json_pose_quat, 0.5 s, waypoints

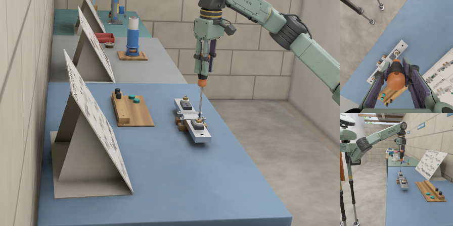R 701 -133 237, 0 -1 -100, 76 65 0, 30. Base. Camera 1107 1437 681, -18 -92 -35, -98 17 7
{"arm": {"position": [0.701, -0.133, 0.237], "rotation": [0.003, 0.416, 0.909, -0.002], "gripper": 0.030}, "base": [0.000, 0.000, 0.000]}

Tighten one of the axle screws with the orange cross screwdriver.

{"arm": {"position": [0.706, -0.134, 0.233], "rotation": [0.001, 0.844, 0.537, -0.001], "gripper": 0.000}}
